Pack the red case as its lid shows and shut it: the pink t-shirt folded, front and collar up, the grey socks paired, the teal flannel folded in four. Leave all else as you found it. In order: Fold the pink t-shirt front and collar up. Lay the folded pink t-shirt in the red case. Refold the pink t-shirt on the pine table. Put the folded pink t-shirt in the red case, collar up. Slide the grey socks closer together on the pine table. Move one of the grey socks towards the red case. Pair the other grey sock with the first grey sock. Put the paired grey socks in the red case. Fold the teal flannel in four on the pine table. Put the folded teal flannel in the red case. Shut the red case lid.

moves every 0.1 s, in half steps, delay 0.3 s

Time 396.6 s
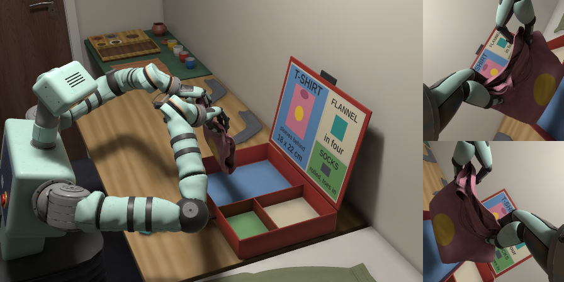C530 R502704613540590517562459568000t513533605i518545606m504544605e480717530 L489704645540590517409540504002t514470605i518454606m504456606e410701695

hold
hold
hold
hold
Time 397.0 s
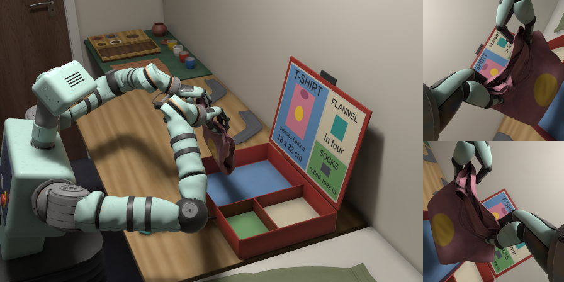C530 R502705613540590517562460567000t513533605i518545606m504544605e480717530 L489705645540590517409540504002t514470605i518454606m504456606e410702695

hold
hold
hold
hold
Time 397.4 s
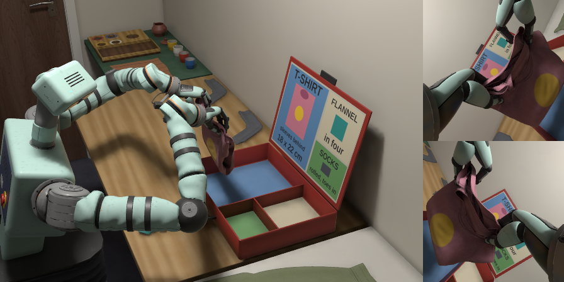C530 R502705613540590517562460567000t513533605i518545606m504544605e480717530 L489705645540590517409540504002t514470605i518454606m504456606e410702695

hold
hold
hold
hold
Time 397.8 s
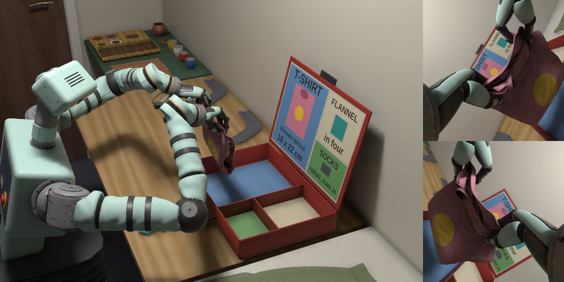C530 R502705613540590517562460567000t513533605i518545606m504544605e480717530 L489705645540590517409540504002t514470605i518454606m504456606e410702695

hold
hold
hold
hold
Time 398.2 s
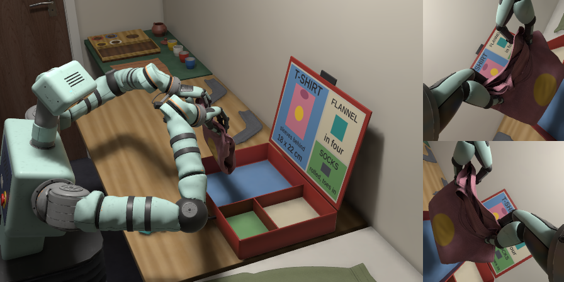C530 R502705613540590517562460567000t513533605i518545606m504544605e480717530 L489705645540590517409540504002t514470605i518454606m504456606e410702695

hold
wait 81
R494502498499500502500 L494502498499500502500
R493510496497500505500 L493510496498500506500
R491522496496500507500 L491522496496500507500
